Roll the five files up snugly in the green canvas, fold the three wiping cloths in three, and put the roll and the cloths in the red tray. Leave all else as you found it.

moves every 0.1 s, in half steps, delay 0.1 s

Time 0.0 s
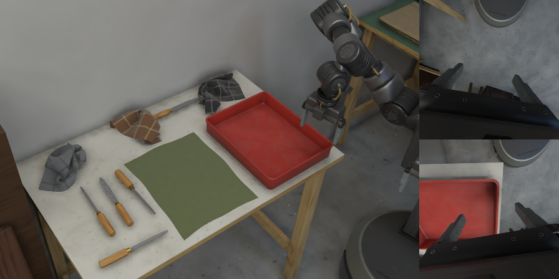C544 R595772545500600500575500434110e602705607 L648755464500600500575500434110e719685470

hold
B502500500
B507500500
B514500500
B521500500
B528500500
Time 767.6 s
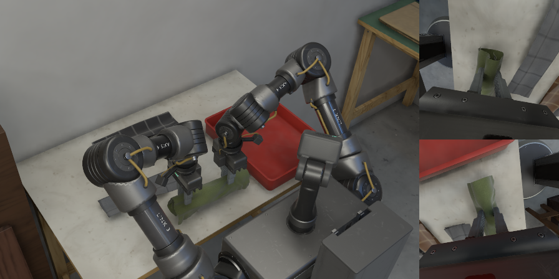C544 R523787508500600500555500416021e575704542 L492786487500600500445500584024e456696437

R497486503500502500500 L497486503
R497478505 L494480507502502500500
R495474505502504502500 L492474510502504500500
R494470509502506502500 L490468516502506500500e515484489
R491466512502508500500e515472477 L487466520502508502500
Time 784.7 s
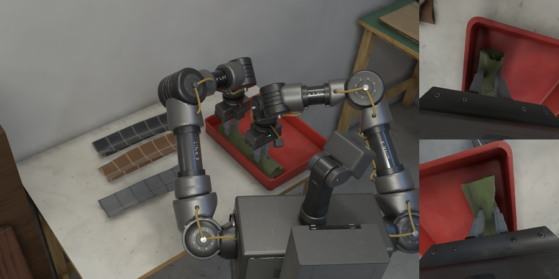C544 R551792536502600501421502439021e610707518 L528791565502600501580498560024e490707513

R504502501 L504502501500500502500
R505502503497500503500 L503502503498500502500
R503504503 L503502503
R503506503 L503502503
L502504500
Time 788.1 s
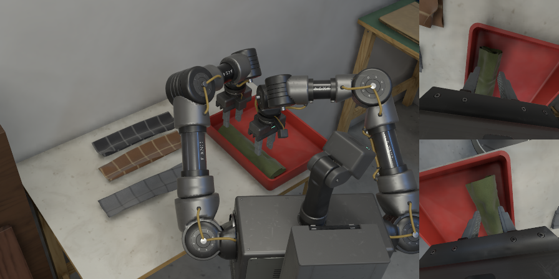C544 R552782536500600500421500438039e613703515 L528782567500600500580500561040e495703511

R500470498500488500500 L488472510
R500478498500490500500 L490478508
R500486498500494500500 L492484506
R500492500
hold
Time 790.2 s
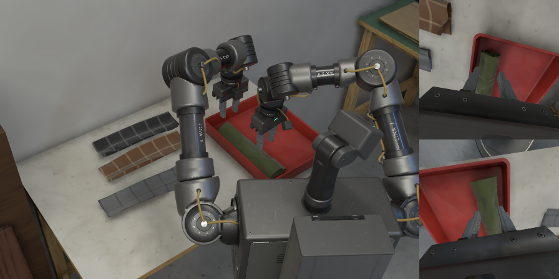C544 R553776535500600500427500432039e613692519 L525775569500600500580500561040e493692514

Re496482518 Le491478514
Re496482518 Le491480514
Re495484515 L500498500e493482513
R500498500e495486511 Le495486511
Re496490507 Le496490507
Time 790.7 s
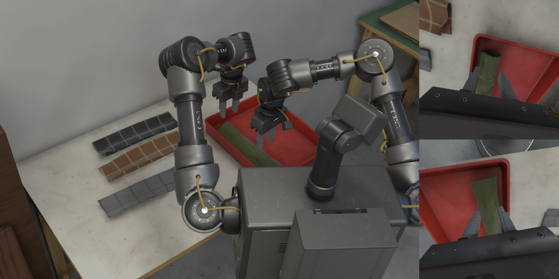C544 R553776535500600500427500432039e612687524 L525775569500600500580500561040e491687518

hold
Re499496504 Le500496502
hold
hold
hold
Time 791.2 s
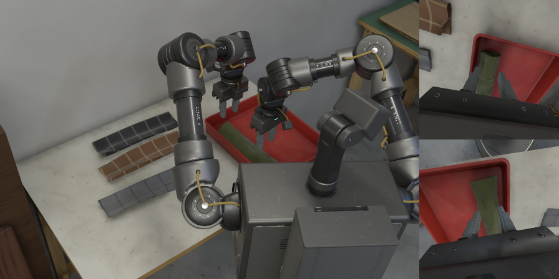C544 R553776535500600500427500432039e612686525 L525775569500600500580500561040e490685519

hold
hold
B500500507
B500500519
L498498500 B500500535
R496498499500498498500 B500500549
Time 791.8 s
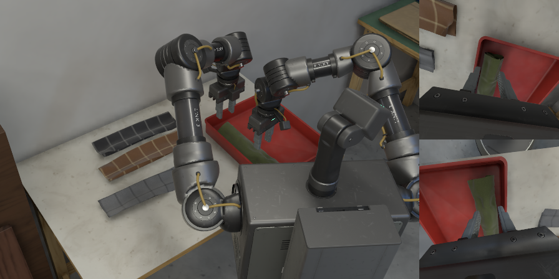C544 R549776535499600500429500429039e610686526 L521775568500600500577500563040e488685517

L495498497 B500500561
L497500497 B500500568
R498500498 B500500574
B500500574
B500500572
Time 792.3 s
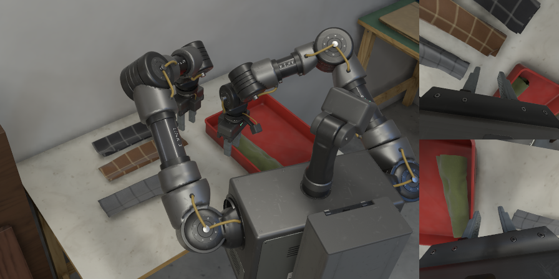C544 R524775526500600500449500414039e586685531 L488775551500600500560500580040e470685496

B500500567
B500500558
B500500546
R503500503 B500500532
B500500516
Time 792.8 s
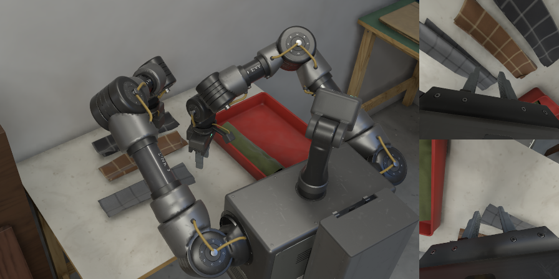C544 R503775514500600500468500405039e562686532 L463775531501600500542500591040e456685471

R505500503 L505498503
hold
L502500502
L498500500
hold
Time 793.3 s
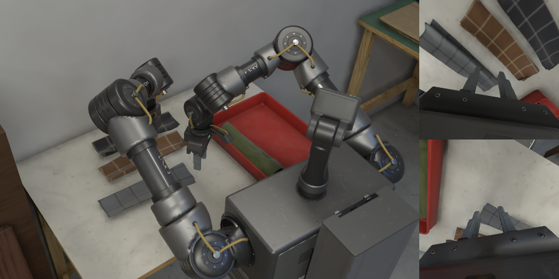C544 R503776513500600500470500405039e559686532 L462775529500600500540500592040e456685468

hold
hold
R503500503500492500504 L495500495500502500500
R505500503500484500500 L490500488500502500504e484504490
R507500506500476500500 L482500478500504500500e471510483
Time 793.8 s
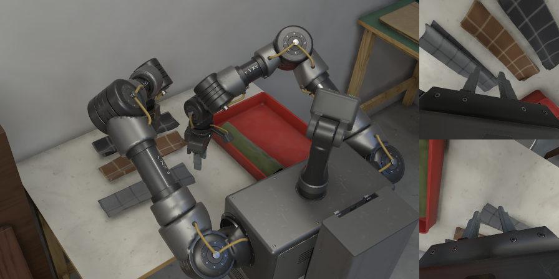C544 R503776513500600500473500404039e559685532 L461775529500600500541500591040e455685468

R509500506500470500500 L479500473500506500500e466512478
R510500508500464500506 L476500470500508500500e469506475
R510500508500460500503 L476502468500508500500
R509502506500460500500 L476502468500508500500
R509504506500460500500 L474502468500508500500
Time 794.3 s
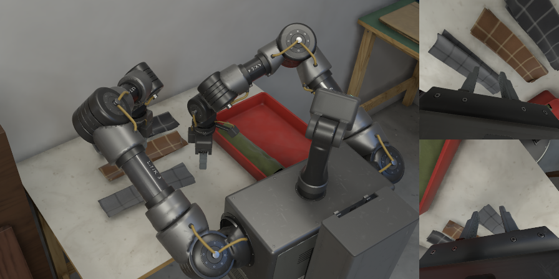C544 R505776515500600500503500400043e562684533 L456775522501600500546500589044e448687462

R507504506500460500500 L476502470500508502500
R507504506500460500500 L478502470500508502500
R507504506500460500500 L480502471500508500500e475506474
R507504506500460500500 L480504471500508500500
R503504503500460500505e503490495 L480506471498508500500
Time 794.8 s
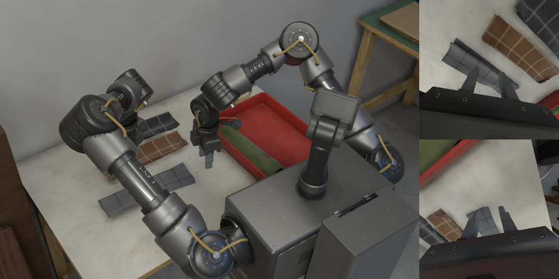C544 R507777517500600500538500407042e563683533 L450775514500600500552500585044e442686455

R503504503500460500503 L481504473498508500504
R503504503500462500500 L485502476500508500500
R503506503500462500500 L485504474500510500500
R502506502500460500500 L485504476500510500500
R500506502500460500500 L487506477500508500500
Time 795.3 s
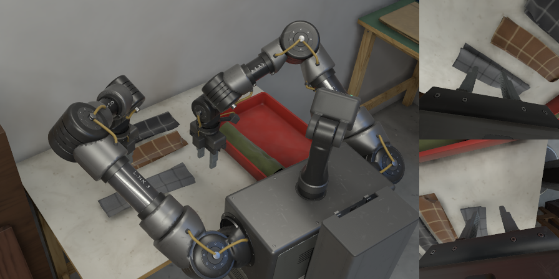C544 R508778517500600500567500426045e564681533 L446777507500600500559500581048e437687449

R500506502500460500500 L488504479500508500500e484508480
R500506502500460502505 L490506479500508500500
R498506502500460502500e500494492 L488506479500508500500
R493508503500460502503 L488508479502510500500
R490508506500460502500 L490508479502510498500
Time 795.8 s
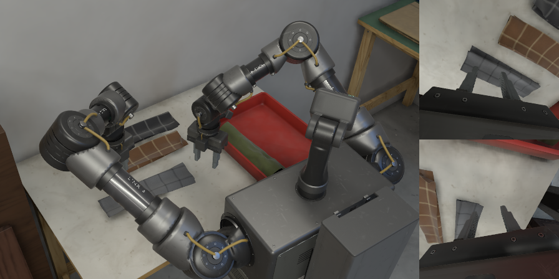C544 R507780518500600500589500454050e563681532 L442778502500600500565500576048e434688444

R488510506499462504500 L492510480500508498500e480514479
R486510507501462504500 L492512482500508498500
R486510509501460504500 L492514482502510498505
R484510509499460504500 L492512482503510497500
R481512510499462504500 L492512482503510497500
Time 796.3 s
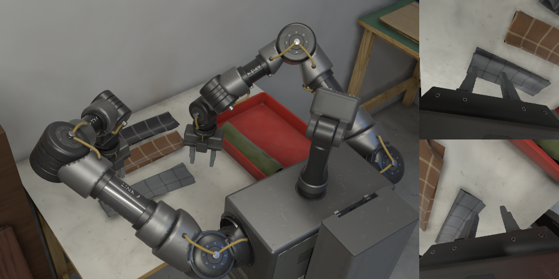C544 R504783520497600499599503488048e562681531 L440781497502600502571497570049e429691438

R479514510501462506505 L494514482503508497497
R477514509501460506500e489506495 L494516482503508497500e481522477
R477514511499460506500e489508495 L493516484503510497500
R475512511499460506500e489516502 L495518485503510497500
R473514512499462506500e489526512 L497518485503510497500
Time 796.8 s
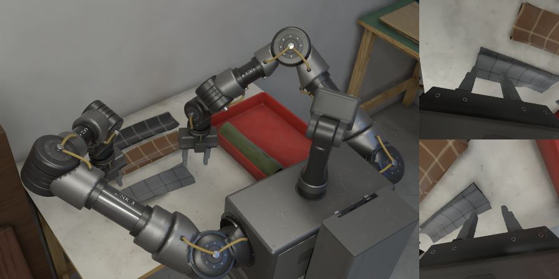C544 R498786522493600497597507523053e559683530 L438785493505600504577493564050e425696432

R473514510501462506500e488530516 L499516487503510495500e482526478
R475514511501464506500e487526511 L499516487503508495500e480530479
R475514509501468504503e487520503 L498516489503508497505e484528482
R480510506499474504500e489516502 L500512492502506498500
R487506503500482502496e493514505 L501508494502504498500
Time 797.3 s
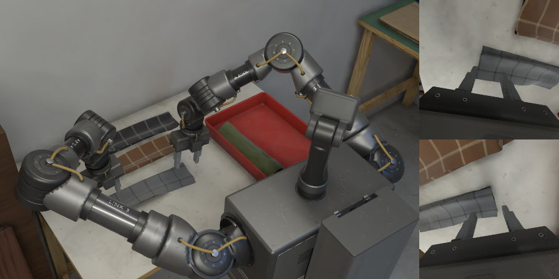C544 R491790525491599494585511551056e556690533 L438789490509599506581489558050e421701427

R495502503500490502500 L501504496502502498497
R498502502
L500500500
hold
hold
hold
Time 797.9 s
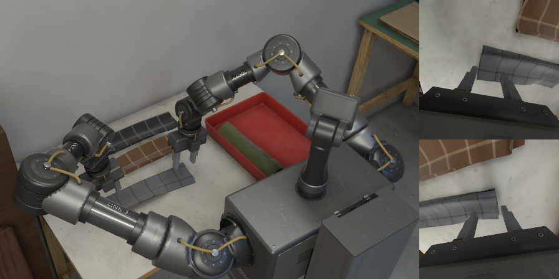C544 R490790525490599493581512557052e555692533 L438790489510599507581488557052e420703426

hold
R500504500500500500503 L500506498
R500512500500500498500 L500512498498500502503
R500522500e491520504 L500522498
R502528500502498498497e490530510 L500528498498498502500
R502532502 L500532498500498502497
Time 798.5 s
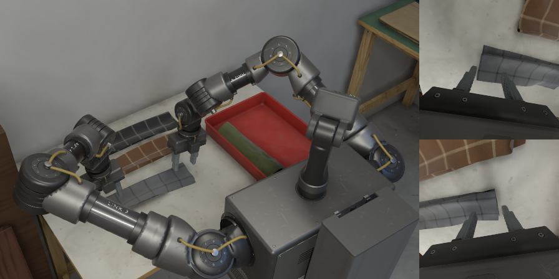C544 R490793525491599493581511557055e554693534 L438792489509599506582489557055e420704427

R500532502 L500530498
R500528500 L502526498
R500520500 L502520500
R502514500 L500514500
R502508500500500500497 L500508500500500500497
